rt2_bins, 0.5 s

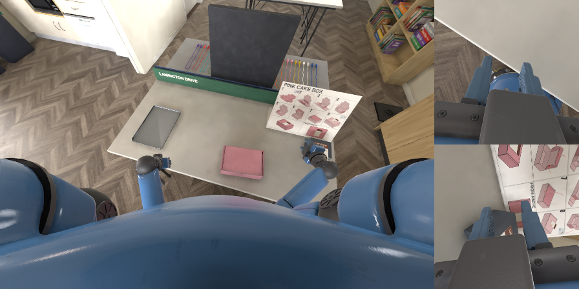R 449 -480 142, 81 -14 -57, 55 -18 82, 40. L 357 279 105, 37 5 -93, 13 -99 0, 40. Base. Head 0 63. Camera 94 -1 842, 45 0 -89, 0 -100 0

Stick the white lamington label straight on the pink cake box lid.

0 57 82 109 117 130 111 147 128 128 128 128 128 128 147 128 128 128 128 128
